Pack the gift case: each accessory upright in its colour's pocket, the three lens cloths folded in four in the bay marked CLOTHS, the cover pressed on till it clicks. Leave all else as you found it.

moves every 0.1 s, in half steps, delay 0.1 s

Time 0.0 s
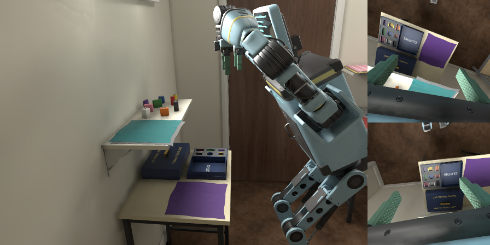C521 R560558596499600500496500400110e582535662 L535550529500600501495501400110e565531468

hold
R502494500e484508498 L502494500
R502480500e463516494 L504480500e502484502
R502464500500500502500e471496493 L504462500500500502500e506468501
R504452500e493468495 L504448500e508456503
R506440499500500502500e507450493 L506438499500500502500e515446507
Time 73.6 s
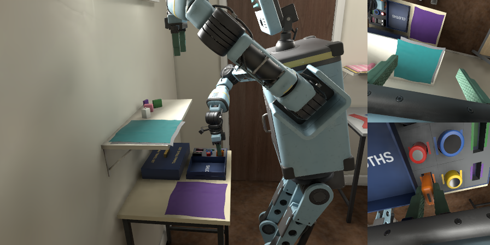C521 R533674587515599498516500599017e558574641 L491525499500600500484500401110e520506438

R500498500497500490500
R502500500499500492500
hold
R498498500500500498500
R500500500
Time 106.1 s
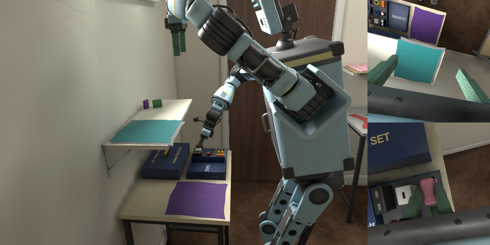C521 R505674616459591507517500599023e574574649 L491525499500600501484500401110e521506437

R498504500499500492500
R498508500500500496500
R500512500500500498500
R500512500
R500508500
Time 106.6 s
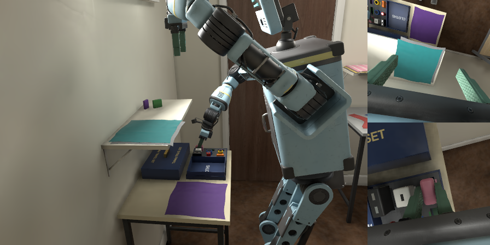C521 R505676616463593506517500599023e571575648 L491525499500600501484500401110e521506437

R500504500
hold
hold
R500500500500500500505
hold
hold
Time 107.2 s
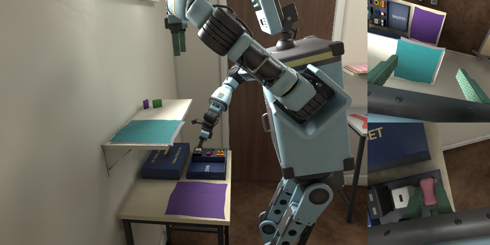C521 R505677616463593506517500599028e571575648 L491525499500600501484500401110e521506437

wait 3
R500494500
R500486500e498486504
R500474500
R502466500
R506454499
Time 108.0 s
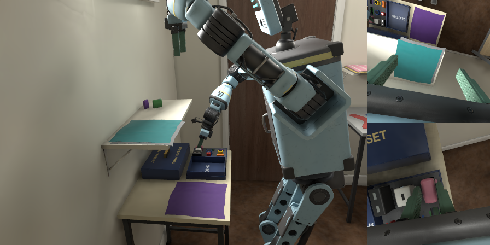C521 R505674616463593506517500599028e571573649 L490525499500600500484500401110e520506438

R516448496
R534440495
R545432491500498500500
R539422488500494498500e554468517
R527414487500490498500e547466511
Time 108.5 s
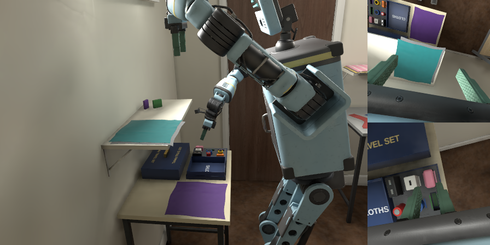C521 R513656615463593506516500599028e585565654 L491525500500600501484501401110e520506438

R513410487500488498500
R505408485500488498504
R500408484500486498500
R499408486500486498500
R501406486500486498500
